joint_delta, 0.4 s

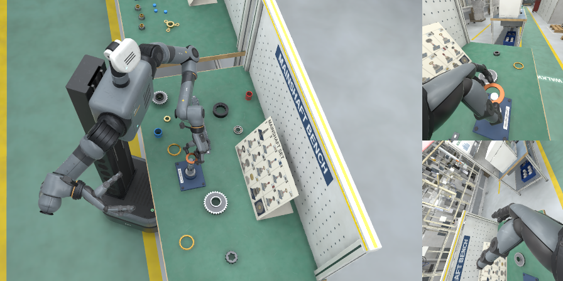R joints -35 42 93 121 -66 82 -95, 261 -448 641, 73 68 -4, 62 -68 -39, 96, tips 17 -13 122, 29 106 123, 6 107 125, -18 107 121. L joints 23 51 -63 135 30 -51 69, 367 -43 191, -30 -45 -84, -89 44 9, 32, tips 17 -14 109, 27 -79 110, 6 -45 64, -14 -43 56. Torso joints 774. Base. Camera 612 -867 1922, -9 48 -87, 95 30 6

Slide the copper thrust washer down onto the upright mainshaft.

Rt500500500 L466473474443457547482485t501493499i500507498m500500500r500500500 B500500500
